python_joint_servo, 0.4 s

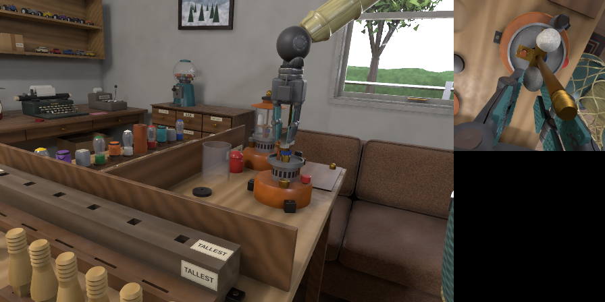R joints 153 11 38 116 -31 -52 125, 587 5 194, 0 0 -100, -96 -30 0, 25. Torso joints 507. Camera 170 702 358, 64 -72 -27, -73 -68 5
arm.servo_j([2.673, 0.189, 0.659, 2.028, -0.541, -0.910, 2.177])
arm.gripper.move(0.025)
torso.move(0.507)

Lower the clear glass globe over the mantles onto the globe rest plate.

arm.servo_j([2.678, 0.195, 0.665, 2.023, -0.539, -0.924, 2.177])
arm.gripper.move(0.034)
